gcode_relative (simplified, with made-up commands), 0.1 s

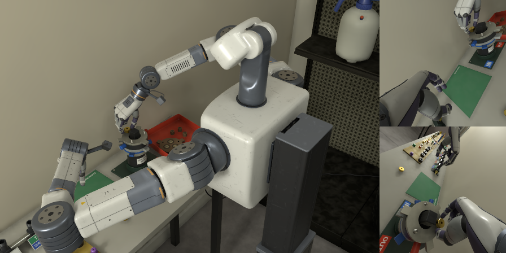R 602 -29 173, 17 -3 -99, 20 98 0, 16, tips 15 25 124, 15 69 125, 6 44 74, -10 40 66, -22 39 60. L 523 259 181, 0 0 -100, -91 41 0, 38, tips 15 -20 124, 24 -73 125, 6 -73 125, -10 -40 66, -22 -39 59. Base. Camera -473 859 1227, 52 -60 -61, -76 -65 -1

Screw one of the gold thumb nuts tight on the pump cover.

T1 G91 G1 X0.0 Y0.0 Z0.0 A0.0 B0.0 C1.5 S16.0
T2 G91 G1 X0.0 Y0.0 Z0.0 A0.0 B0.0 C0.0 S37.7
